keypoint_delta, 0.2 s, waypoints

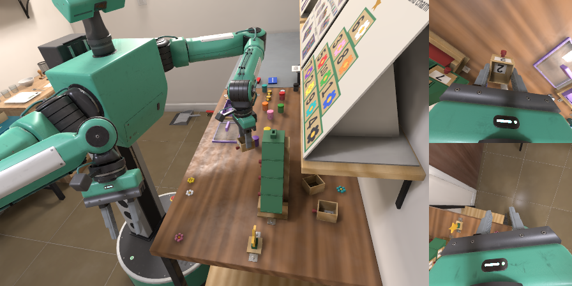R -254 451 340, 7 91 -42, -99 1 -15, 40. L 31 603 807, 0 100 0, -31 0 95, 47. Base. Camera 697, -9 59 80, 99 14 0

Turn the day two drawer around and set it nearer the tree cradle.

R500500500500500500500500500 L478515485519499493481499506 B500500500
